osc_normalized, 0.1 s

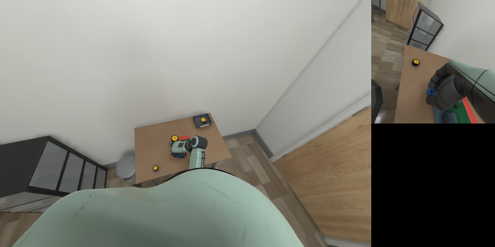R 367 213 116, 0 -3 -100, -12 99 -3, 19, tips 20 37 148, 30 76 150, 8 75 150, -13 51 68. Base. Head 26 54. Camera 96 32 942, 53 26 -81, 44 -90 0

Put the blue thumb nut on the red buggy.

[0.000, 0.000, 0.056, 0.000, 0.000, 0.000, 0.93, 0.000, 0.000, 0.000, 0.000, 0.000, 0.000, 0.000, 0.000, 0.000, 0.000, 0.000, 0.000, 0.000, 0.000, 0.000, 0.000, 0.000]
